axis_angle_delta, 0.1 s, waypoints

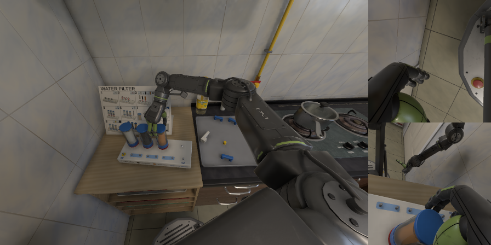R 500 -96 1002, 0 -1 -100, -60 80 0, 59, tips 15 10 124, 24 84 126, 7 84 125, -10 40 66, -21 39 59. L 28 257 487, -76 -24 -61, -39 -59 71, 96, tips 15 12 123, 21 -106 124, 4 -106 125, -13 -107 122, -28 -104 102. Base. Head -25 45. Camera 97 -34 1440, 64 -30 -71, -42 -91 0

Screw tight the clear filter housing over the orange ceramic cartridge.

right rotation: -0.03 0.00 1.00 24.9; gripper: 5.9; thumb: 0.0 0.0 0.0; index: 0.0 0.0 0.0; middle: 0.0 0.0 0.0; ring: 0.0 0.0 0.0; little: 0.0 0.1 -0.1
left position: 0.0 0.0 0.0
head: 0.1 0.0
